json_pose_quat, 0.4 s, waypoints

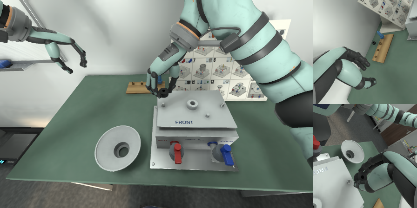R 482 43 184, -1 0 -100, -49 87 0, 19, tips 13 21 104, 20 53 105, 6 53 105. L 529 315 221, 0 0 -100, -91 42 0, 28, tips 12 -19 105, 20 -59 105, 6 -60 106. Base. Camera 260 17 388, 65 14 -75, 15 -99 -5
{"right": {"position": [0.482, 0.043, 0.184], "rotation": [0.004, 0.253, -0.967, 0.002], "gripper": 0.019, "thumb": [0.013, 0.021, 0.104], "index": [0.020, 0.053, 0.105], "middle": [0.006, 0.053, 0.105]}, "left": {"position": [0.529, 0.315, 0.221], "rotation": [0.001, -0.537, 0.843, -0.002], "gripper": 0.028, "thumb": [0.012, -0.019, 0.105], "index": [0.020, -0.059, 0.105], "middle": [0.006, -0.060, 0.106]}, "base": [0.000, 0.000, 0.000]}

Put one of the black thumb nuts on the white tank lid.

{"right": {"position": [0.482, 0.043, 0.164], "gripper": 0.005, "thumb": [0.014, 0.035, 0.101], "index": [0.019, 0.049, 0.104], "middle": [0.005, 0.046, 0.103]}, "left": {"rotation": [0.000, -0.536, 0.844, -0.002], "thumb": [0.013, -0.019, 0.105]}}
